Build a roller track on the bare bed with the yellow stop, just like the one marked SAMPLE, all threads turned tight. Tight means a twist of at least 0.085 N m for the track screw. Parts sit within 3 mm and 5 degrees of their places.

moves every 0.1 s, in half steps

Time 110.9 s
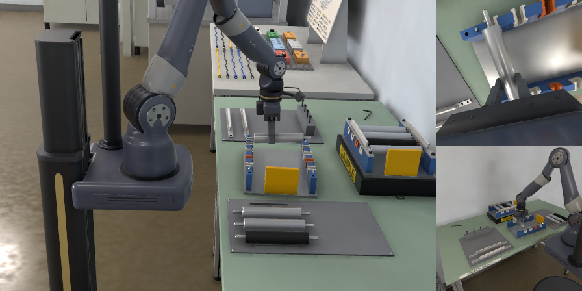C524 R545676659506600499496500400029e494554631

R498508498
R498506498
R495506497
R497508496
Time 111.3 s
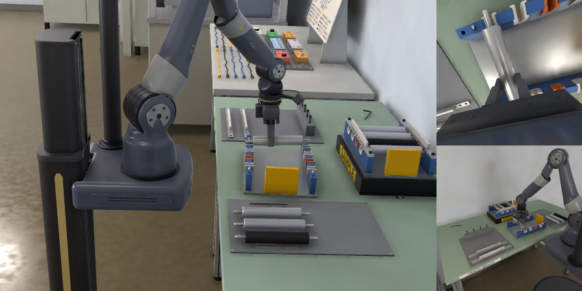C524 R545678659506600499496500400029e495554632

R498512498500500502500
R500514498499500506500
R502514498499500508500
R502514498501500508500
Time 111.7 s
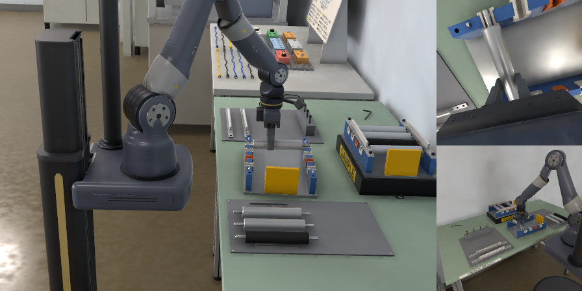C524 R545681659502600499497499400029e498556633

R500510498501500506500
R500504498
hold
hold
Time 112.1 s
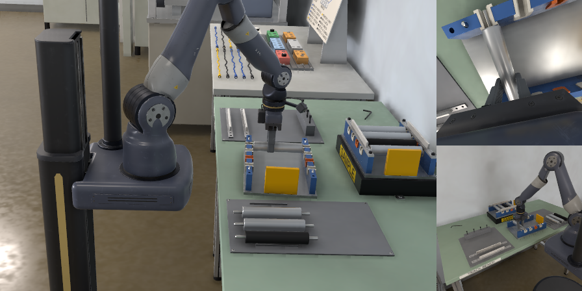C524 R545683659499600499497499400029e500557634

R500504498500500500510
hold
hold
hold
R498498498
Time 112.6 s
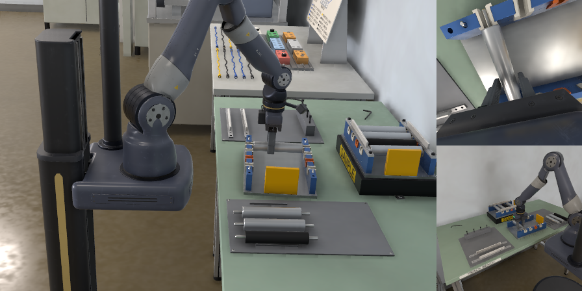C524 R545683659499600499497499400039e501558634

hold
hold
R500486498
R500470498
R499446494
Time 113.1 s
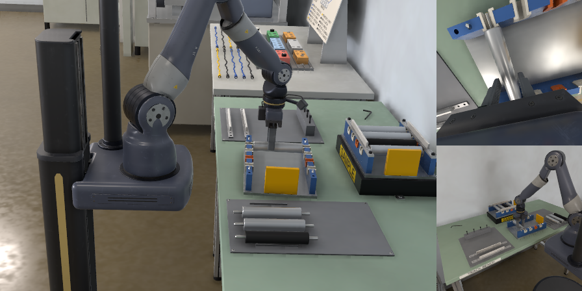C524 R545679658499600499497499400039e499556633

R497434484
R493446459
R490468433
R490486408500498500500
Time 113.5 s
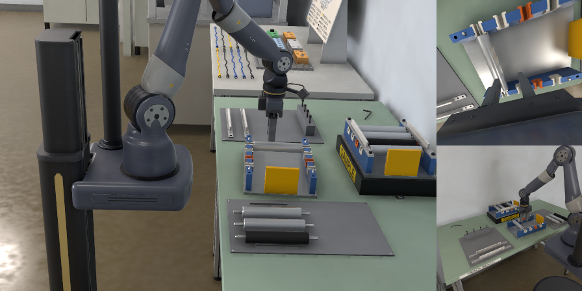C524 R544669648499600500497500400039e490551625

R487494395
R486498389500498500500
R486500387
R486500387498496500500
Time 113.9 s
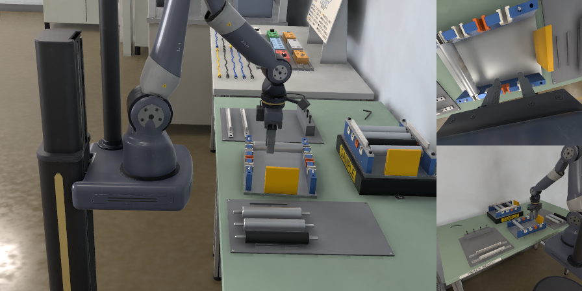C524 R541669625499600501498501400039e485548616

R486500389
R488500386498498498500
R488500386498498498500
R486500387498498500500
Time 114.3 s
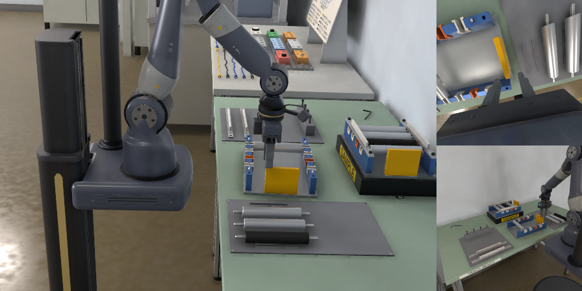C524 R538669601500600501500501400039e482547609

R486500387498496500500
R486500389
R487504395498498500500
R491520416
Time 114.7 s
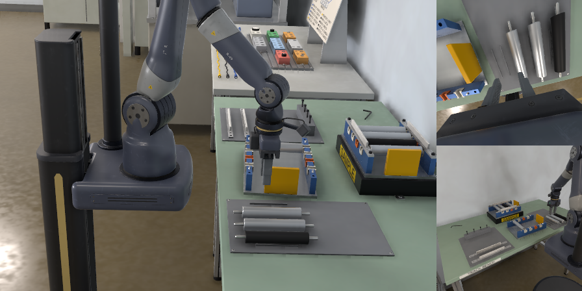C524 R534670578499600501502501400039e483548601

R493534440
R498538468
R500532486
R500518498
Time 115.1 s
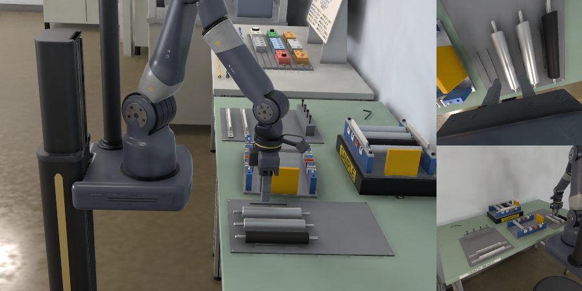C524 R534677572499600501502501400039e489551596

hold
hold
hold
R500508500500498500500
R500518500
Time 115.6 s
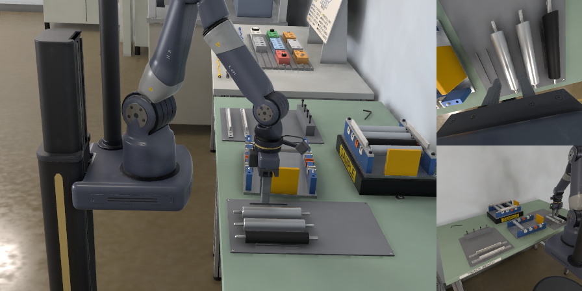C524 R534678573499600500503500400039e490551595

R500532500
R498540500
R498542500
R498538500
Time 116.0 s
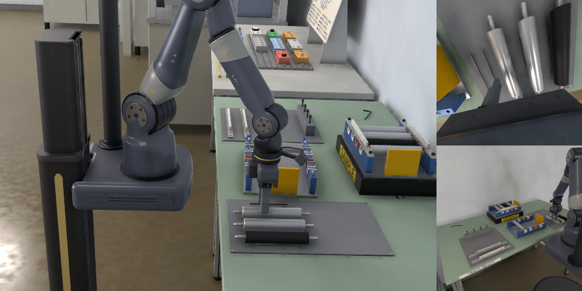C524 R534686573499600500503501400039e496554592

R500530500
R500518500
R500508500
hold
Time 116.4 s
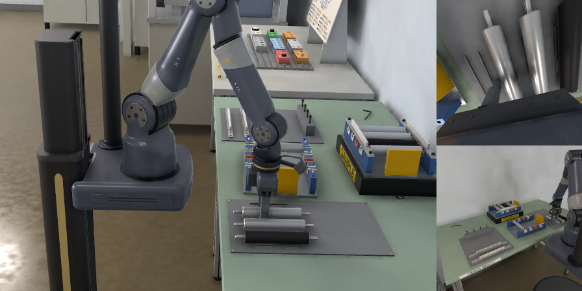C524 R534690573499600500503501400039e500557590

hold
R498500498500500500461
hold
hold
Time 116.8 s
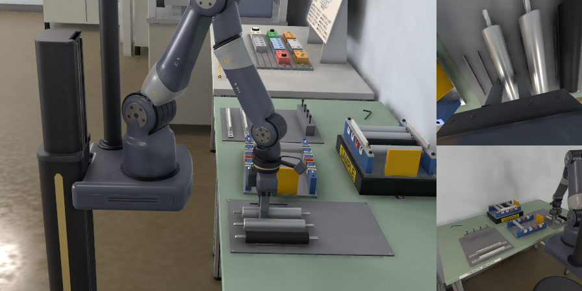C524 R534690572499600500503500400030e500557590

hold
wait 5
R498500502
hold
hold
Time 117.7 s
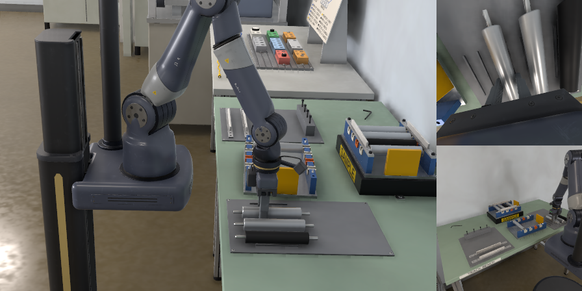C524 R534690573499600500503500400029e500557590

R500488502
R498472502
R500444502
R499422506
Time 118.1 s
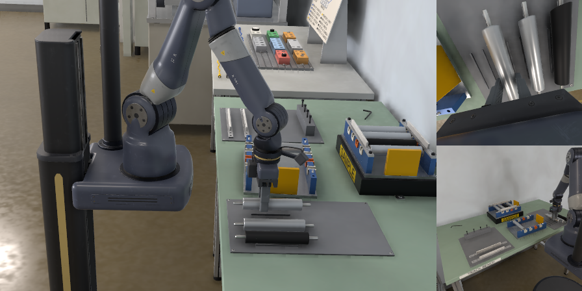C524 R534682573499600500503500400029e495554593

R502412522
R505416542500500498500
R510436569500502498500
R512460591502502498500
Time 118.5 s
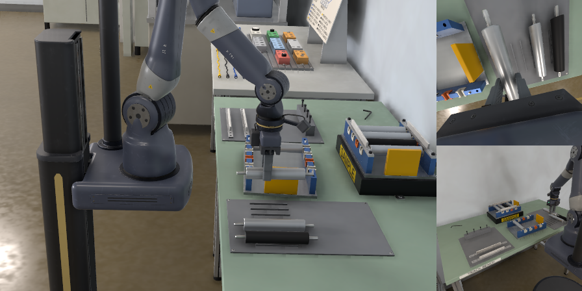C524 R536667584500600499502499400029e481547603

R514482601502502498500
R512494603501504496500
R515500605
R515500607502502498500
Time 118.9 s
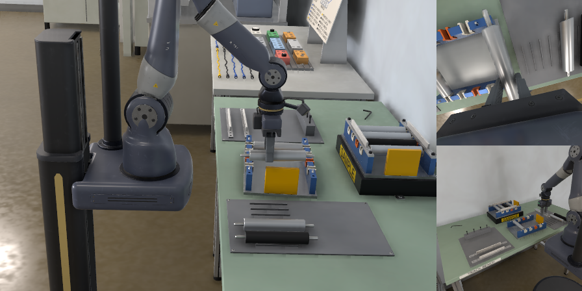C524 R539665607502600499500499400029e478546609

R515500607502504498500
R513500605501504496500
R513500605
R515502605503502495500
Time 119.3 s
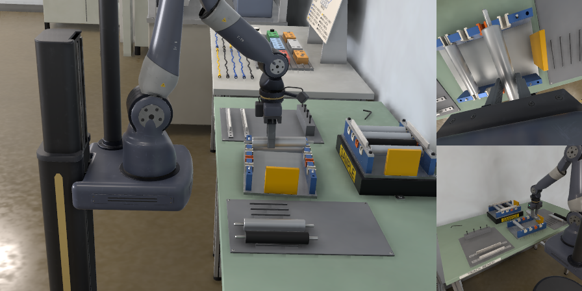C524 R542665629504600498498498400029e481547615

R513506597
R511514585502502498500
R509528559
R506538535502502498500
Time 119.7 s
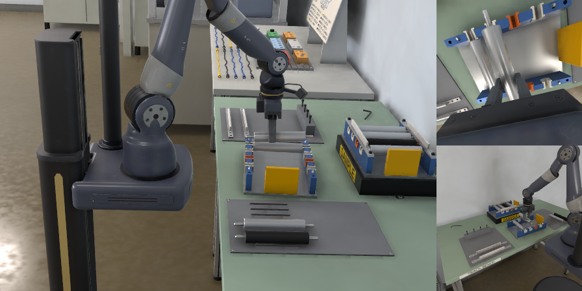C524 R544670645506600499497499400029e487549622

R502536514
R499528504
R500516500
hold
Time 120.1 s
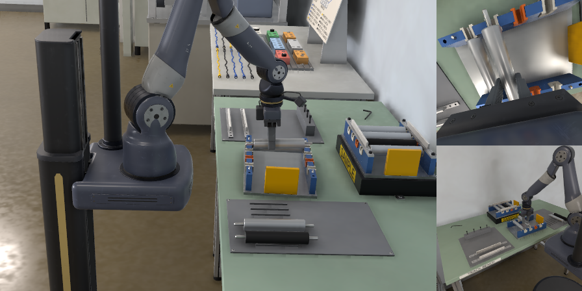C524 R544675647506600499497499400029e491551625

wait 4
R499498496
hold
hold
hold
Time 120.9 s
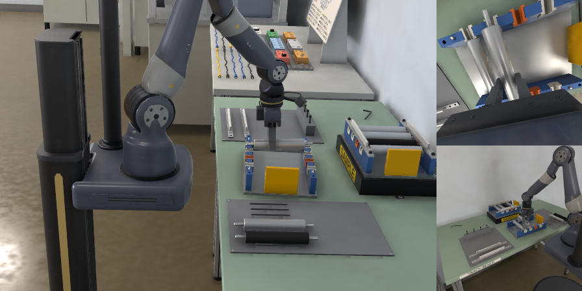C524 R545675646506600499496499400029e492551625

R500500498
R500506498
R500508498
R498508498
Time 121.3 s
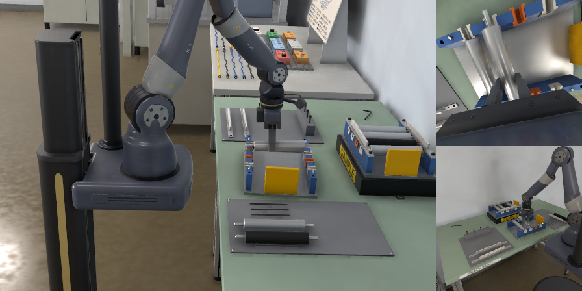C524 R545677646506600499496499400029e493552625

R496508499
R496506499
R496508499
R498512498500500502500
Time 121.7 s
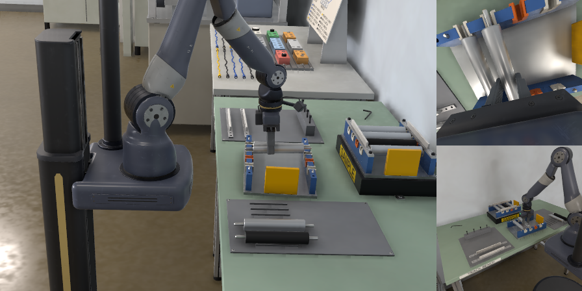C524 R544679646506600499497499400029e494552626

R500514500501500506500
R502514500501500508500
R502514498499500508500
R502512498499500506500
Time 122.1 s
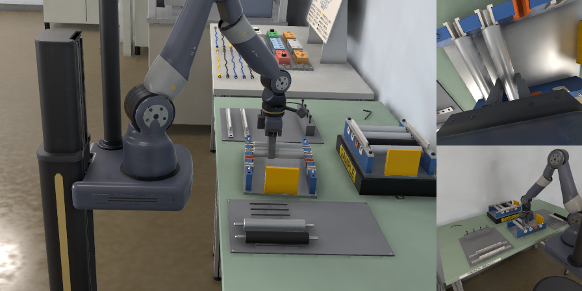C524 R544683646500600499497499400029e498555627

hold
hold
R498502498500500500510
hold
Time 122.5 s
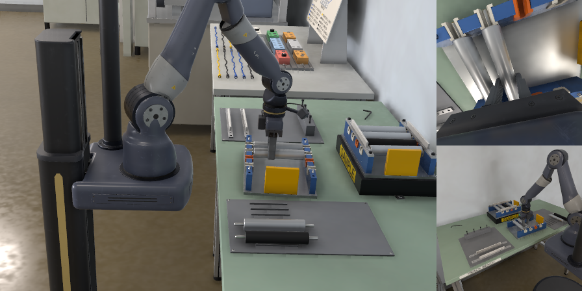C524 R544683646499600499497499400034e499555628

hold
hold
hold
hold
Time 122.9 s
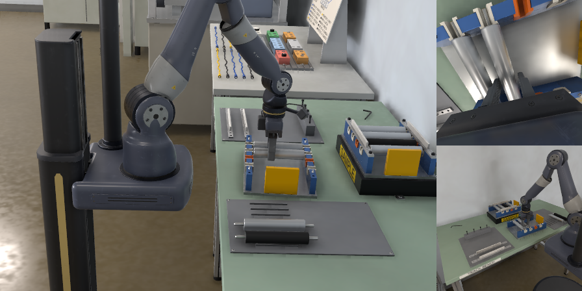C524 R544683646499600499497499400039e500555628

hold
hold
hold
R500486498
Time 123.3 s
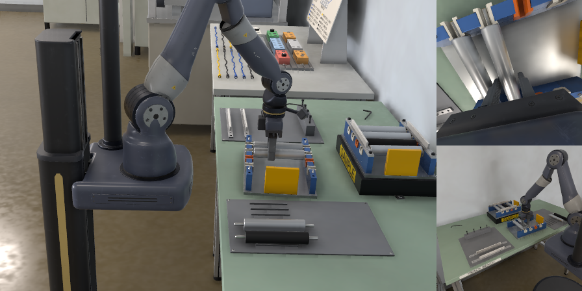C524 R544683646499600499497499400039e500555628

R500468498
R499446492
R497434482
R496446456
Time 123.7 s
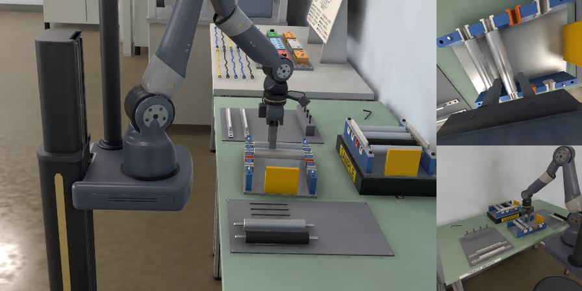C524 R544671643500600499497499400039e492551624

R493468428
R491486404500498502500
R491496390
R492500384500498500500
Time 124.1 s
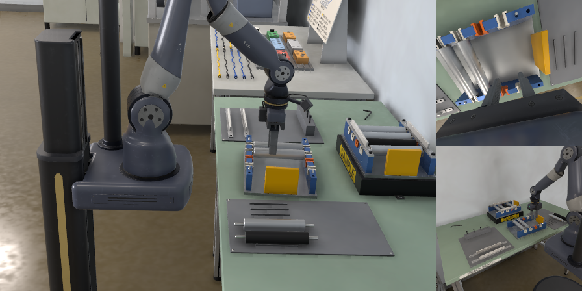C524 R542669623499600500498500400039e486549616

R490500384
R490500384498496498500
R490500384
R490500384498498500500
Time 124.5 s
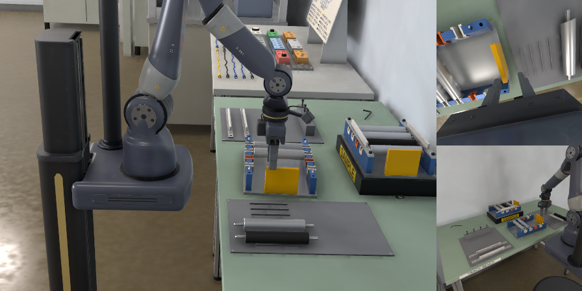C524 R540669598500600501500501400039e484548608

R490500384498498500500
R490500384
R490500384498498500500
R491500382498496500500
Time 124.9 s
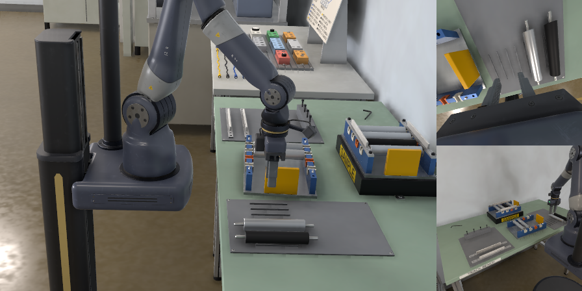C524 R538669574499600501501501400039e485549600

R492500384
R490502386498498500500
R491504390
R492518412498498500500
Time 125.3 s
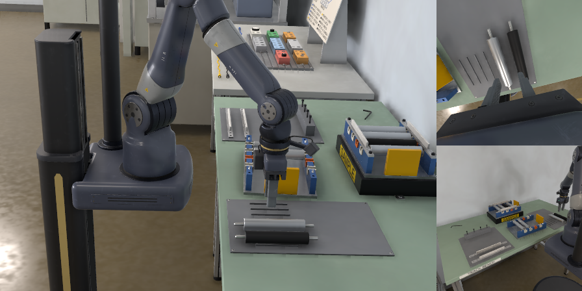C524 R536669550500600501502501400039e488552589

R495534440
R498540468
R500532486
R499518496
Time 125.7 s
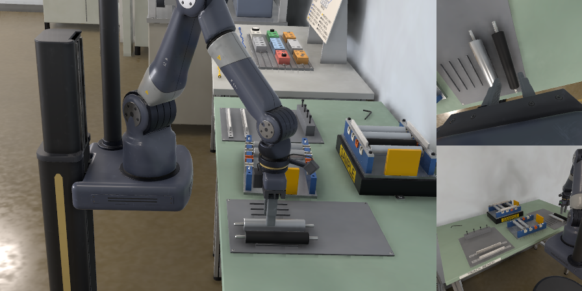C524 R535677544499600501503501400039e492556582

hold
hold
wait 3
R500498502
hold
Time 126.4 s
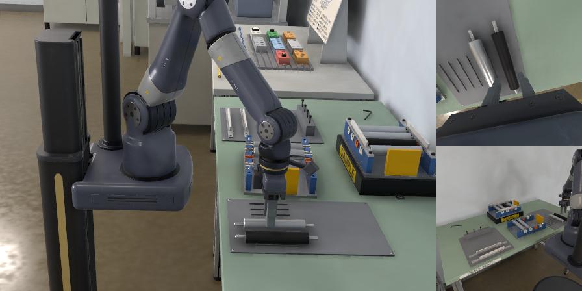C524 R535677544499600501503501400039e493556582

R498500502
hold
hold
R500490500
R500478500
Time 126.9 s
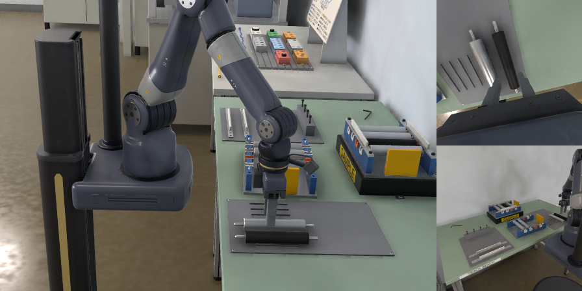C524 R535676544499600501503501400039e492556582

R500462500
R500448502
R498440502
R498442500
